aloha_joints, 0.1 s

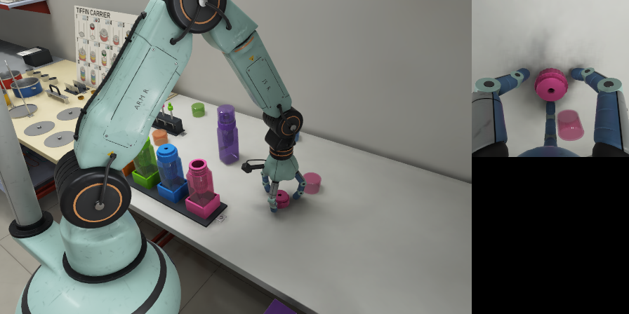R joints 24 27 118 7 28 -41, 373 -179 20, 0 0 -100, 98 20 0, 75, tips 0 -46 146, 40 23 147, -39 23 146. Torso joints 276. Base. Camera -244 -508 671, 64 49 -59, 58 -81 -5
[0.424, 0.474, 2.057, 0.118, 0.488, -0.724, 0.53, 0.000, -0.046, 0.146, 0.040, 0.023, 0.147, -0.039, 0.023, 0.146, 0.276, 0.000, 0.000, 0.000]

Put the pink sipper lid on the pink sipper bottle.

[0.424, 0.474, 2.057, 0.118, 0.488, -0.724, 0.40, 0.000, -0.034, 0.146, 0.030, 0.017, 0.147, -0.029, 0.017, 0.146, 0.276, 0.000, 0.000, 0.000]
